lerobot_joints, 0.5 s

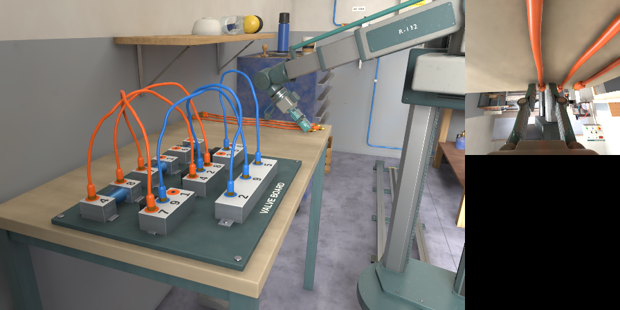R joints 88 69 106 106 -9 -114 -11, 33 -471 20, -16 69 -71, -97 -23 0, 24. Torso joints 698. Base. Camera 1192 42 355, -76 -55 -34, -59 81 0
{"j1.pos": 88.2, "j2.pos": 69.3, "j3.pos": 106.0, "j4.pos": 105.8, "j5.pos": -8.8, "j6.pos": -113.6, "j7.pos": -11.4, "grip.pos": 25, "t1.pos": 698.3, "forward.pos": 0.0, "left.pos": 0.0, "turn_left.pos": 0.0}

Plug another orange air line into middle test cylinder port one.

{"j1.pos": 88.1, "j2.pos": 69.3, "j3.pos": 106.2, "j4.pos": 106.0, "j5.pos": -8.8, "j6.pos": -113.6, "j7.pos": -11.4, "grip.pos": 0, "t1.pos": 698.4, "forward.pos": 0.0, "left.pos": 0.0, "turn_left.pos": 0.0}
